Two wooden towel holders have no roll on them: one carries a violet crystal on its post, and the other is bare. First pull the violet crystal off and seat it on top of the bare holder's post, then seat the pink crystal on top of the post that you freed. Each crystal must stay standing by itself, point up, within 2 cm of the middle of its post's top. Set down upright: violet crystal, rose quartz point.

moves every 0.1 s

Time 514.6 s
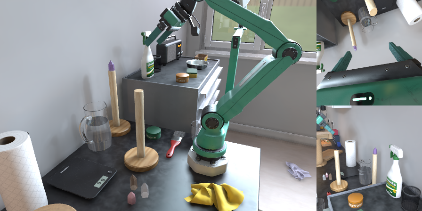C525 R492539468433573516466489407110

R500500500500500500497
R497503504496506501500
R492508511490515503494
R489513516482525505500
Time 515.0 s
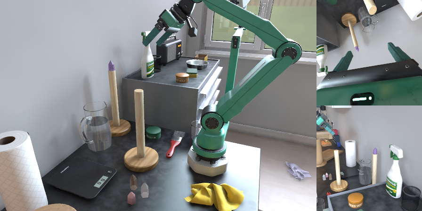C525 R491541470433572517457481412104

R489515516475532508500
R488516515471537510500
R487517515469539511495
R483520518468540511500
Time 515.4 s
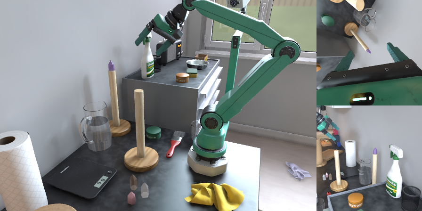C525 R486546475434572521429450450099

R478522522469540512497
R471525527469540512500
R466527532470540513497
R462528536470540514500
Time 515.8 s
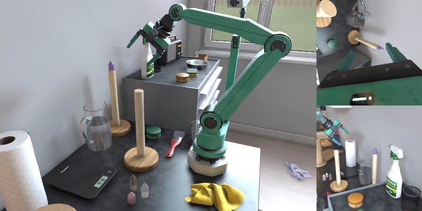C525 R476555484435572526428431509093

R460529538470540514497
R460528539470540515500
R461526540470540515497
R465520538470540516500
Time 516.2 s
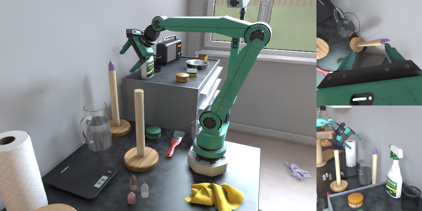C525 R461565497437571531458435563087

R471515536470540517497
R478509531470539518500
R484504528470539518500
R488501525470539518500
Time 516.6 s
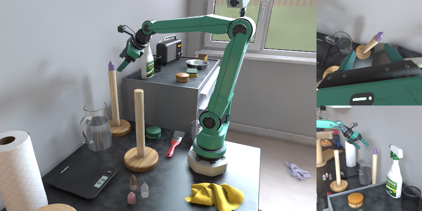C525 R453568508438571534507461592084

R489499524470538519495
R486502524474534517500
R480508525479527514497
R478511522486518509500
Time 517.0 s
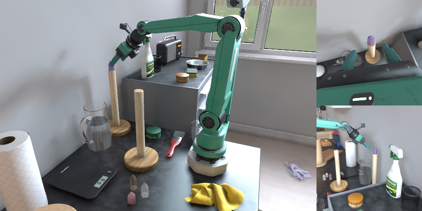C525 R448569517439570537547495588076

R481512517493510505500
R487508510
hold
R498501501500500500500
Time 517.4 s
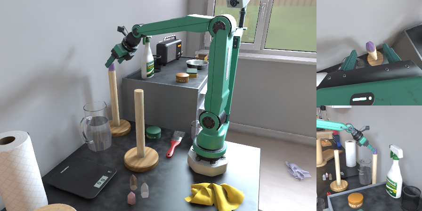C525 R443572520439570537552500585076

hold
hold
R494507505500500500487
R489514509500500500464
R487516511
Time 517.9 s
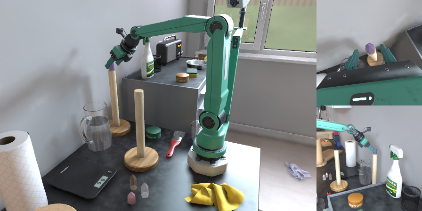C525 R441575522439570537552500585052

R489513509
R494508505
R497504502
hold
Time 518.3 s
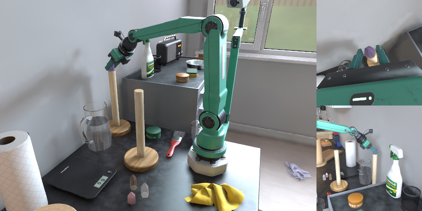C525 R439578523439570538552500585040

R500500500500500500476
R500500500
hold
hold
R500499500
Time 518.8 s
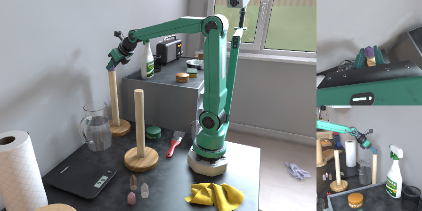C525 R439578524439570538552500585026

R500493499
R501486498
R502480496
R502479496
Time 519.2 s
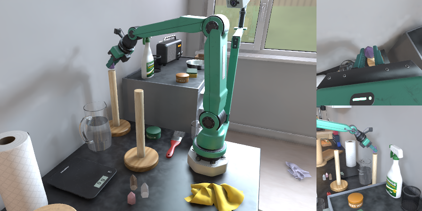C525 R439574523439570538552500585024

R501485496
hold
hold
hold
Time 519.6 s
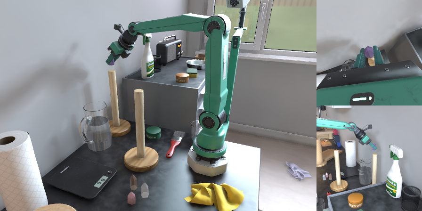C525 R440570522439570537552500585024

R506494490500499500500
R512490479500497500500
R521491463500495500500
R526497452500493500500
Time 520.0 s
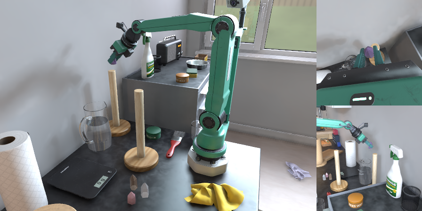C525 R444568514438570535549500587024

R530503444500491500500
R531507441500490500500
R532508439500489500500
R532507438499488499500
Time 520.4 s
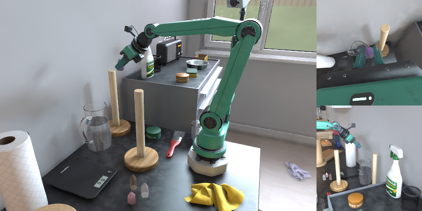C525 R456570494433569528538499592024

R532504438499487499500
R533501437499486499500
R533498437500484500500
R533497439500483500500
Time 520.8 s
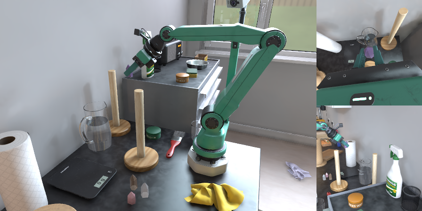C525 R468570473430569516522499598024

R530500444500483500500
R525504452499485499500
R518508466499489499500
R511511478499493499500
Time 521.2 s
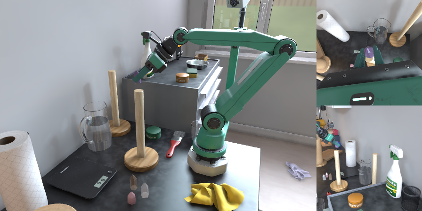C525 R476571458429570504506500600024

R505509489
R501505495500498500500
hold
hold
hold
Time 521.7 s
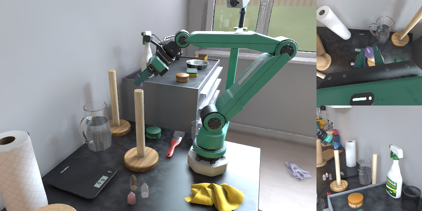C525 R477573456428570502503500600024

R500505500
R500510500
R500512500
R499510500
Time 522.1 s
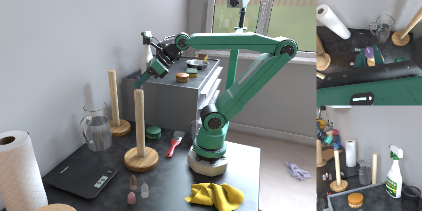C525 R477576456429570502503500600024

R500507500
R500505500
hold
hold
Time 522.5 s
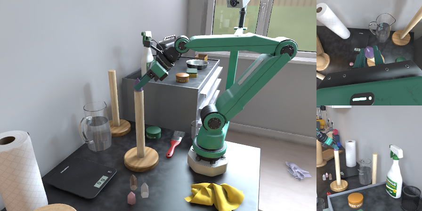C525 R477578456428570502503500600024

hold
R500501500500500500530
hold
hold
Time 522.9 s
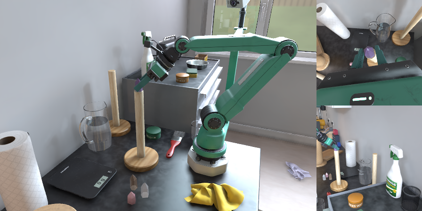C525 R477578456428570502503500600044

hold
hold
hold
R505497499
R514491498
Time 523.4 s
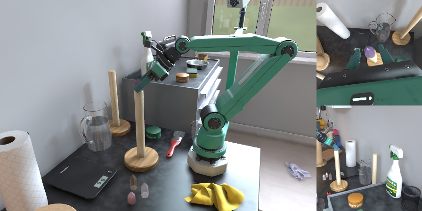C525 R478577456428570502503500600054

R525492494500498499500
R533499489500496498500
R535514480500491496500
R532529472500487495500
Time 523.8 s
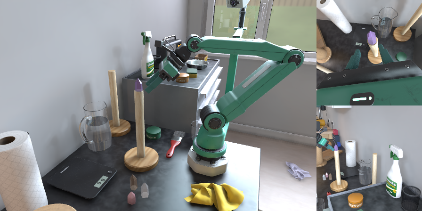C525 R489578452430572498496500600054

R525537464500482494500
R516537459501480494500
R506532455501478494500
R497529451501478494500
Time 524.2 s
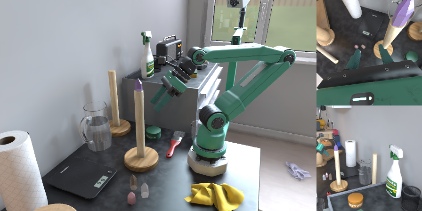C525 R494591438438576483473500596054

R490528448501479495500
R484530447501481495500
R481534448501484495500
R478539452502487496500
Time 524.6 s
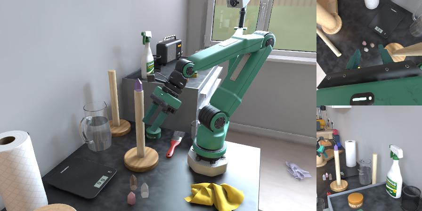C525 R489602421448580472453500588054

R478543456502490496489
R478547461501492497500
R479551465501494497500
R480554470501496498500
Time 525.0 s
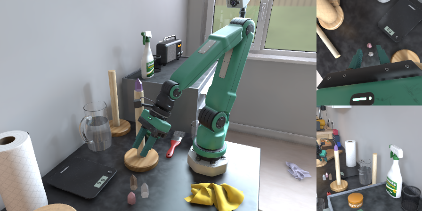C525 R481619407454583469444500583043

R481556474501497498500
R483557478501497498500
R487555483
R490550488
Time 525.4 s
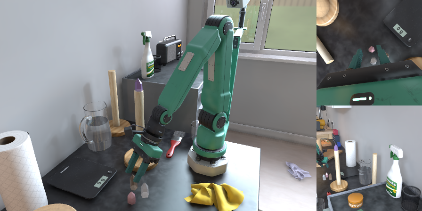C525 R476638400457585469442500581043

R494541493
R496531496500500500500
R498520498
hold
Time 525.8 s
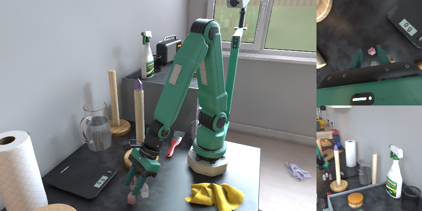C525 R475648399457585469442500581043

R500503500
hold
hold
R500509500
R499519500
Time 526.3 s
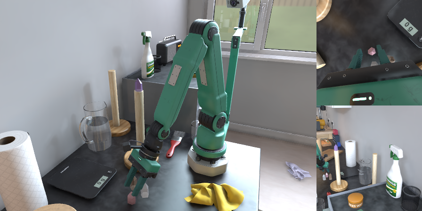C525 R475649399457585469442500581043

R499526501
R499527501500500500497
R500522500
R500517500
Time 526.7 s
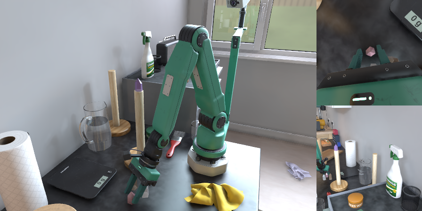C525 R474658399457585469442500581042

hold
R500504500
hold
R500500500500500500476
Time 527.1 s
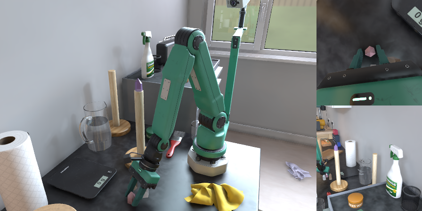C525 R474660399457585469442500581040

hold
hold
hold
R500499500
R500490501
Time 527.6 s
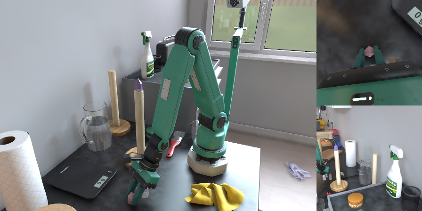C525 R474660399457585469442500581026

R499479502
R499471503500501500500
R498470505500502500500
R499478504
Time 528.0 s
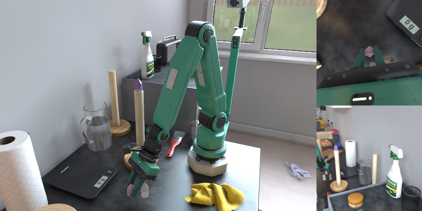C525 R474651400457585470443500582026

hold
hold
hold
hold
R499487504500501500500
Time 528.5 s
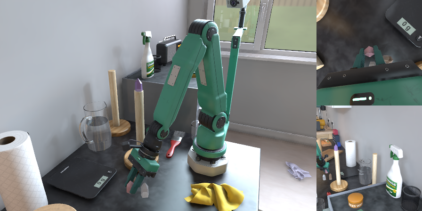C525 R474649400457585470443500582026

R498472508500502500500
R498454511500503500500
R499443512500503500500
R500435512500503500500
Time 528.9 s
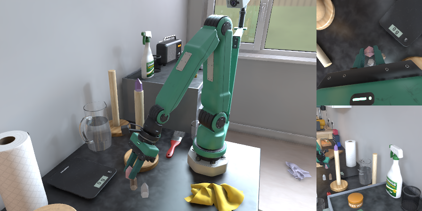C525 R473633404455585471446500584026

R501432512500503500500
R501432513500503500500
R501432514500504500500
R500433517500504500500
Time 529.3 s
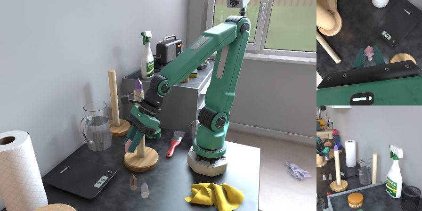C525 R474609408454585473449500586026

R499433520500506500500
R497435526500508500500
R495438531500510500500
R493442538500512500500
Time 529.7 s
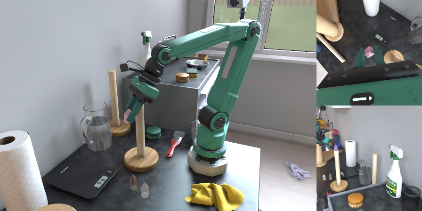C525 R473587417452585477458500591026

R490446545501514500500
R487451552501517500500
R485457557500519500500
R484463562500521500500
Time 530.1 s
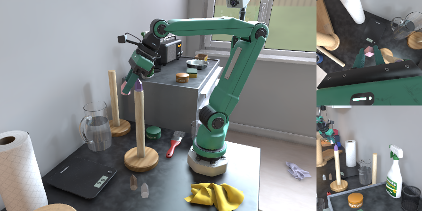C525 R469570434449585487477500597026

R483467565500522500500
R481472568501522500500
R480476570501522500500
R480480571501522500500
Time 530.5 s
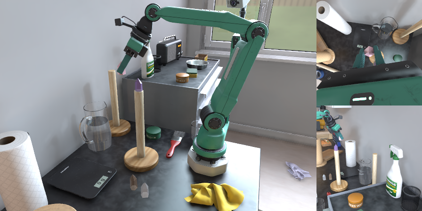C525 R462560456447585501503500600026

R480484572500521500500
R480488573500520500500
R479492574501519500500
R478497574501518501500
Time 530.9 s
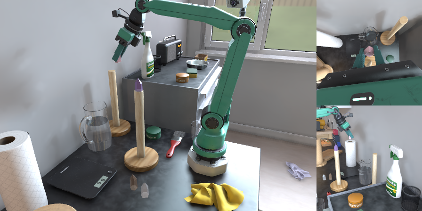C525 R455555480449585514526500597026

R478502573501517501500
R478508572500515501500
R477514570500514500500
R477521567500512500500
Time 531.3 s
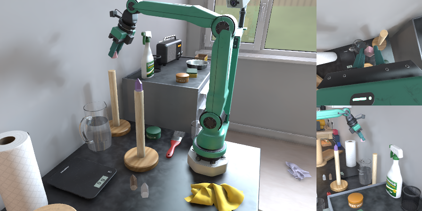C525 R447558503453585522543500590026

R477528563501511500500
R480533554501508501500
R484534543501506501500
R489530529
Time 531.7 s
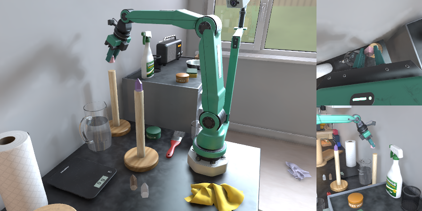C525 R440568520454585527551500586026

R493525517500502500500
R497516508
hold
hold
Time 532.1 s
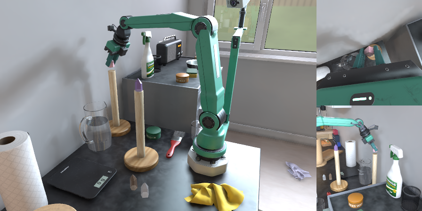C525 R439574523455585528552500585026

hold
hold
R500505500
R500509500
R500512499
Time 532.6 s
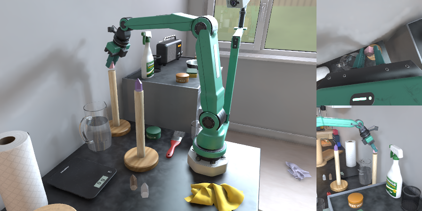C525 R439575523455585528552500585026

R500511499
R500508500
R500505500
hold
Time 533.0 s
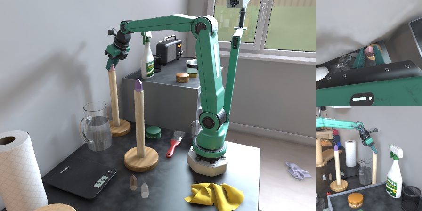C525 R439578523455585528552500585026

hold
hold
R500502500500500500526
hold
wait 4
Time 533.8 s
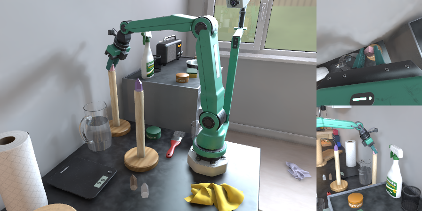C525 R439578523455585528552500585036

hold
hold
R501498500500500500509
R505490497
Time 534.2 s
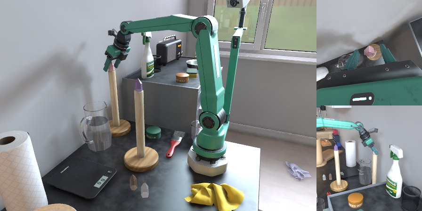C525 R439578523455585528552500585061

R511479493500500500510
R518467488
R522459485500500500509
R524456485
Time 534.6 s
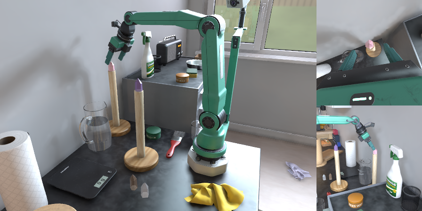C525 R446567519454585528552500585080

R523459486500500500510
R519467488
R514476491
R508486494
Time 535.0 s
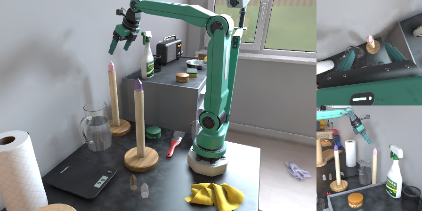C525 R452556515455585528552500585090

hold
R501498499
hold
hold
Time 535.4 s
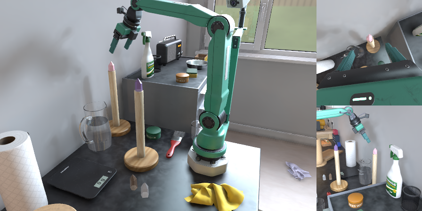C525 R453555515455585528552500585090

hold
hold
hold
hold
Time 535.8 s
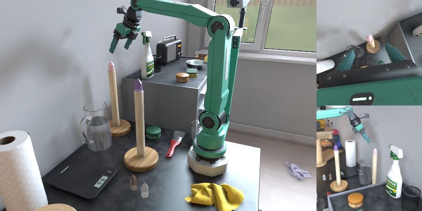C525 R453555515455585528552500585090

done
